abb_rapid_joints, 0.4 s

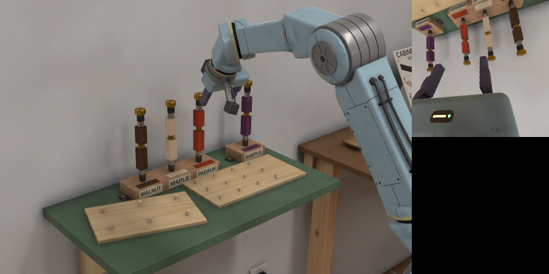R joints -14 27 -24 82 4 47 -21, 697 -25 1134, 55 -5 -83, 8 100 0, 72. Torso joints 493. Base. Camera -316 831 1598, 70 -60 -39, -64 -77 1
MoveAbsJ [-13.9,27.2,-23.9,81.7,4.0,46.7,-21.4], vmax, fine, tool0;
g_MoveTo 71.9;
Set_torso [493.3];
Set_base [0.0,0.0,0.0];

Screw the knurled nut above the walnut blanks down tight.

MoveAbsJ [-9.0,26.5,-20.8,80.7,3.9,52.5,-30.7], vmax, fine, tool0;
Set_base [-0.1,0.0,0.0];
